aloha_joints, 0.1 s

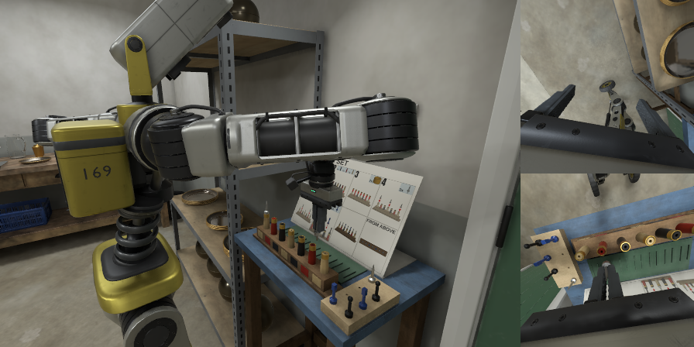R joints 98 44 -112 109 -90 73 -113, 416 -179 143, 0 -1 -100, 6 100 -1, 6. L joints 94 139 -106 134 -101 83 -133, 120 470 143, 0 0 -100, 78 -63 0, 110. Torso joints 484. Base. Camera -79 -628 482, 54 80 -28, 83 -56 -2
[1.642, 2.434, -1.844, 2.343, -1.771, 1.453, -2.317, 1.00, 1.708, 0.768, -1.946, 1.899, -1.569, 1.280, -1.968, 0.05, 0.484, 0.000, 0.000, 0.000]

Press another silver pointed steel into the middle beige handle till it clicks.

[1.642, 2.434, -1.843, 2.343, -1.771, 1.452, -2.317, 1.00, 1.709, 0.644, -1.908, 1.897, -1.544, 1.299, -1.851, 0.00, 0.485, 0.000, 0.000, 0.000]
